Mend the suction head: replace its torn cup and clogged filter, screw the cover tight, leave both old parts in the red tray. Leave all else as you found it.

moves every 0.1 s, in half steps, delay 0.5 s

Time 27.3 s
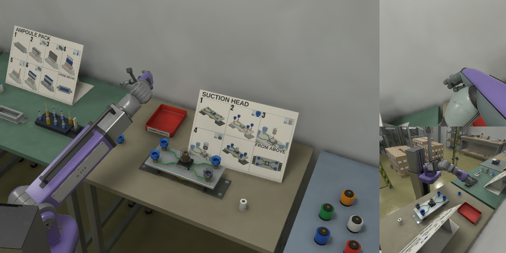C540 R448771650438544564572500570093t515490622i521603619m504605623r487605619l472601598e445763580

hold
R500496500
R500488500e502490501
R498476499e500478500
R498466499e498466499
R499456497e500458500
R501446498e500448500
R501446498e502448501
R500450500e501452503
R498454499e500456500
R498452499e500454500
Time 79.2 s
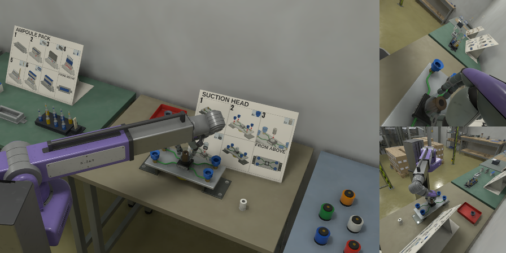C540 R504815584501600501412500548037t515521622i524572623m506573623r492528564l483531556e507764564

Rt500499500i500501500m500501500r499500500
Rm500501500r499500500
Rt500500499i500501500m500501500r500500499
Ri500501500m500501500r500500499
Rt500496500i500504500m500504500
Rm500505500
Rm500503500r500500502l500500502
Rt501500500r500500505l500500505
R500498500501524498500t500501500r500502509l500500507
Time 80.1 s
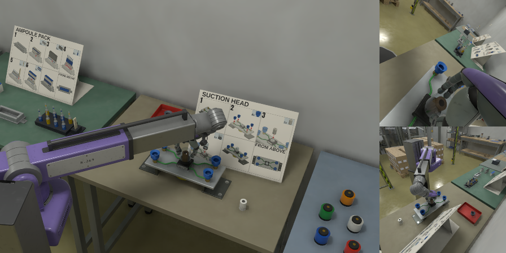C540 R504815584500600500407500538042t515518621i524575623m506575623r492529565l483531556e508764566

R498500499501566498500l500501509
R496498498500598500500t500501500r500502506l500500505
R496498498500612500500l500501503
R498498499500614500500r500501503l500501502
R498498499503614499500l500501505
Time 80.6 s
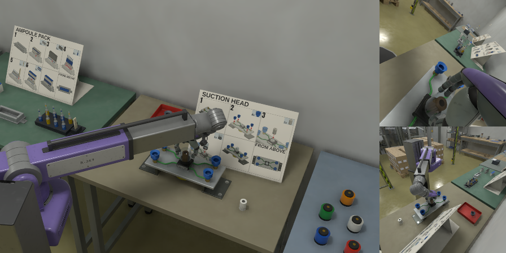C540 R504815584500600500408500539049t515515622i524578623m506579623r492529568l482531560e508764566

R498498499501612498500
R498498499501614498500l500500502
R497498501501614498500l500500501
R497498501502614496500
R497498501500614496500
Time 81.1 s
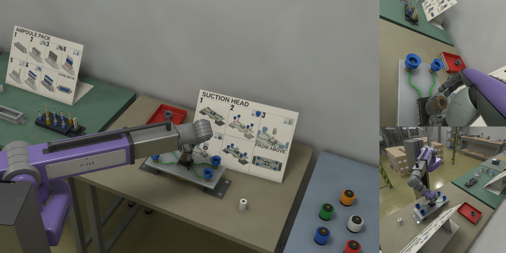C540 R504815584499600499471501596048t515516622i524578623m506579623r492531577l482532567e494764551

R497498501499612497500
R499498502499612497500
R499498502499612497500
R499498502497612496500
R500498500497614496500
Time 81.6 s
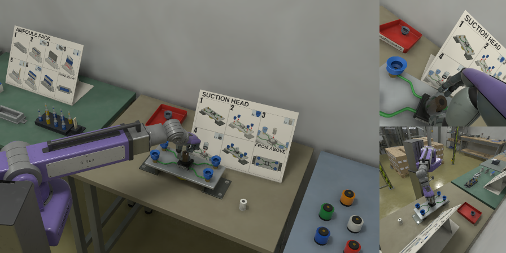C540 R504815584499600500557501582048t515516622i524578623m506579623r492532578l482532570e468764549

R502498501498614499500
R502498501498614499500
R500498500497612501500
R500498500497612501500
R500498500497614501500
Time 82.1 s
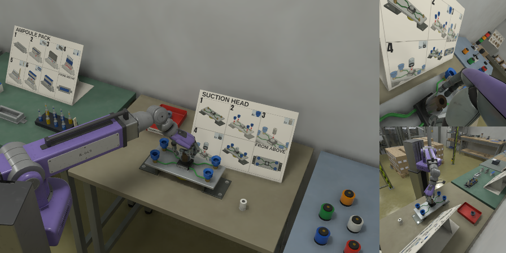C540 R503815584499600501599501487048t515516622i524578623m506579623r492532578l482532570e456764566

R500498500497612501500
R500498500497588501500
R500498500498546504500
hold
hold
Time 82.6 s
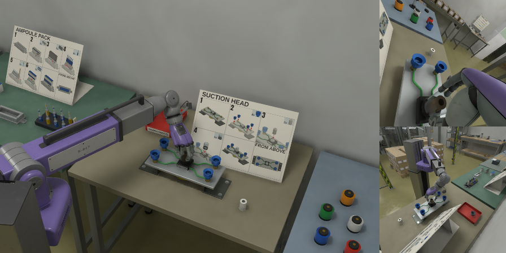C540 R503815584501600501542501409048t515516622i524578623m506579623r492532578l482532570e467764588

R498498499500500500500
hold
R500498500t500501500i499498500m501498500
Rt500504500i499495500m501495500
Ri500495500m500495500
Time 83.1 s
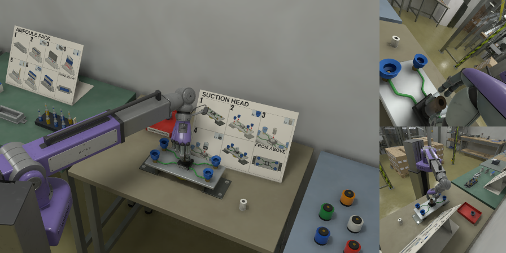C540 R503815584500600500493500400048t515516622i524578623m506579623r492532578l482532570e482764596

Ri500495500m500495500
Rt500497500i500499500m500495500
Rt500504499i500497499m500497499
Rt501514497i499492499m500494498r500499497l501500498
Rt502524494i499487498m499489496r500499496l501499496
R498498499500492500500t502524494i498486498m499487496r500499496l502499496
R498498499500456500500t502524493i498485497m500486495r500499496l502499496
R498498499500416500500t502524493m500486496r500499496l502500496
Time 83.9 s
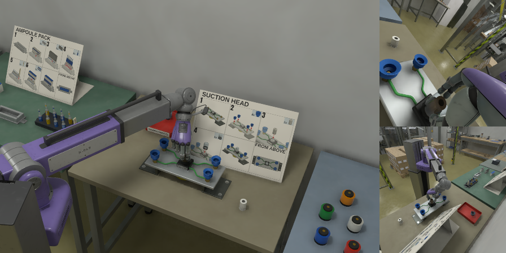C540 R504815584500600500493500400041t515518622i524575623m506574623r492532578l482532570e482764596

R498498499500392500500r500499496l501499496
R497498501501386498500r500499496l501499496
R497498501501388498500r500499496l500499496
R497498501501386498500r500499496
R497498501501386498500r500499496
R497498501501388498500r500500496l500501499
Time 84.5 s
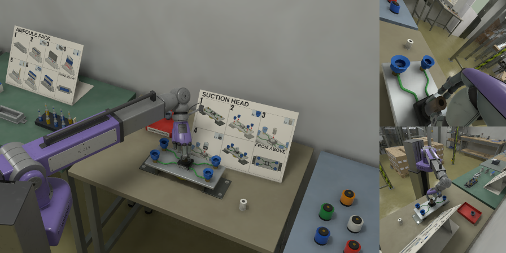C540 R504815584499600500521500402037t515520622i524573623m506572623r492530573l484531564e475764593

R496500500501388498500
R496500498501388498500
R496498498503388499500i499484497r500500497l500501500
R496498498503386499500
R498498499503388499500
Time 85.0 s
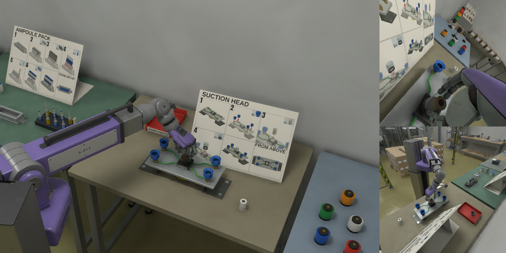C540 R504815584499600500594501466037t516521622i524573623m506572623r492528568l483530558e457764574

R498498499502386501500
R498498499502388501500
R498498499502386501500
R496498498501386503500
R496498498501386503500
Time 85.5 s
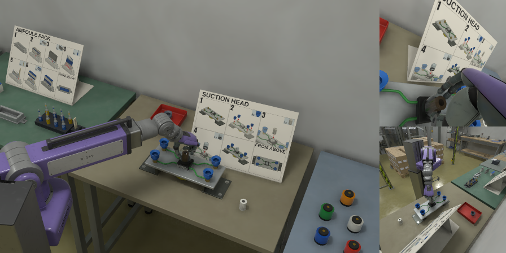C540 R504815584500600499580501560037t515521621i524573623m506573623r492529564l483531557e461764553

R498498499501386503500
R498498499501388503500
R498498499499388502500
R498498499499394502500
R498498499498432504500
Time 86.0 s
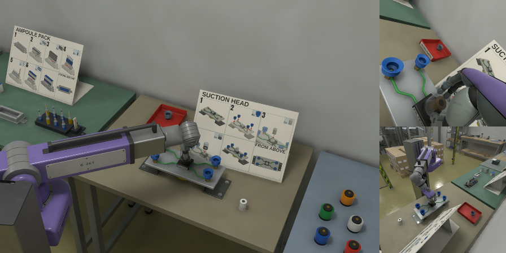C540 R504815584502600499493501600037t515521622i525573623m506573623r492529564l483531557e485764548

hold
R498498499497496501500
hold
R498498499500500500500
hold
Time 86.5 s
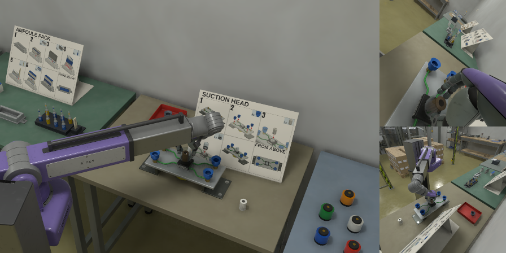C540 R504815584501600501413500549037t515521622i525573623m506573623r492529564l483531557e506764563

hold
Rt501513497i498493499m500493498r500500499
Rt501500500i500499500m500499500r500500499
Rt500499500i500501500m500501500r499500500
Rr499500500
Rt500500499i500501500m500501500r500500499
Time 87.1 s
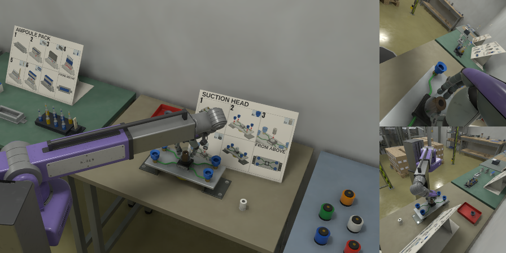C540 R504815584500600500407500538038t515520622i524573623m506573623r492529564l483531557e508764566

Rt500499500i500501500m500501500r501500500
Rt500496500i500504500m500504500
Rm500504500
Rt500498500i500502500r499500502l500500502
Rt500501500r499501506l500500505
R498500499500524500500i499500500l500500509
R498500499501566498500t501501500r499503506l500500505
R498498499501598498500r499502505l500501507
R498498499500610500500l500501506
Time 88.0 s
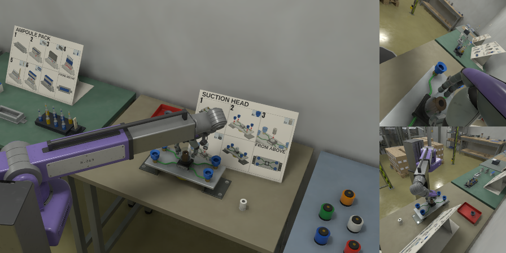C540 R504815584500600500407500538048t514515622i525578623m506578623r493529565l483531557e508764566

R498498499502614501500r500500502
R496498498503616499500r500500502
R496498498501612498500l500501502
R498498499501614498500r500500501
R498498499501612498500
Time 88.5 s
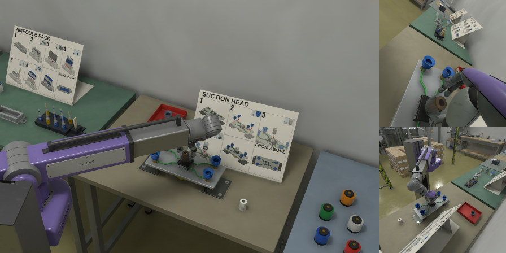C540 R504815584501600500429500570048t515516622i524578623m506579623r492531573l482531565e502764558

R497498501499614497500
R497498501499614497500
R497498501500612496500
R497498501500612496500
R499498502499614497500
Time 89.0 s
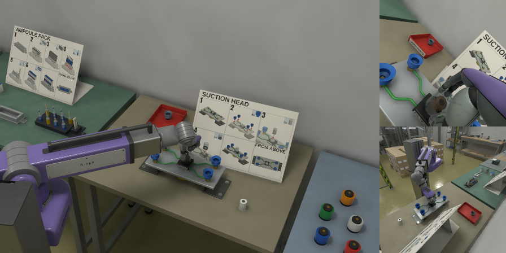C540 R504815584499600499521501598047t515516622i524578623m506579623r491532578l482532570e479764547

R502498501499614497500
R502496501496614498500
R500498500496614498500
R500498500498614499500
R500498500498612499500
